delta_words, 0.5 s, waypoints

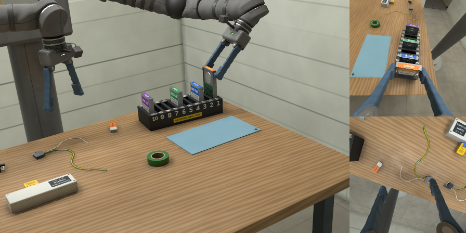R -366 478 1313, 0 100 0, -45 0 -89, 124. L 98 492 1535, -61 74 -28, -42 0 91, 69. Camera 629, -3 39 92, 100 7 0

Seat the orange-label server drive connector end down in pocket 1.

R right 0 L down 13 tipaway 0 close 15
